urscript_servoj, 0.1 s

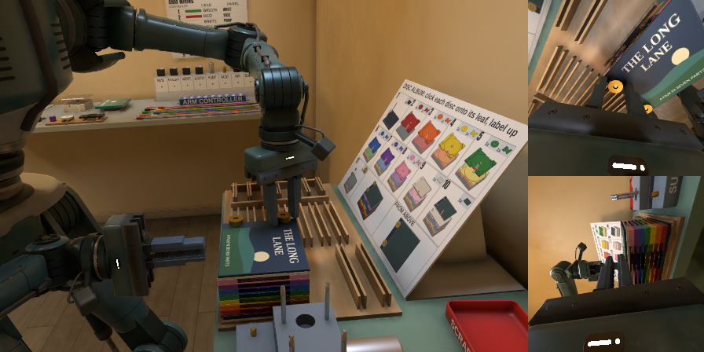R joints 30 31 -101 114 111 76 5, 356 -7 108, 93 36 1, 5 -10 -99, 8. L joints 75 35 -89 99 76 -84 23, 451 127 107, 0 -1 -100, -66 -75 0, 32. Torso joints 405. Base. Camera 603 -435 421, -28 88 -39, 96 29 -5
servoj([0.5239, 0.5422, -1.7713, 1.9970, 1.9363, 1.3182, 0.0796]) # right
rq_move(236) # right
servoj([1.3067, 0.6081, -1.5618, 1.7306, 1.3327, -1.4598, 0.4096]) # left
rq_move(180) # left
set_torso([0.405])
set_base([0.000, 0.000, 0.0000])

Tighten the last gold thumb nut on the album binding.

rq_move(234) # right
servoj([1.2746, 0.6074, -1.5206, 1.7305, 1.3108, -1.4853, 0.8946]) # left
set_base([0.000, 0.000, -0.0001])
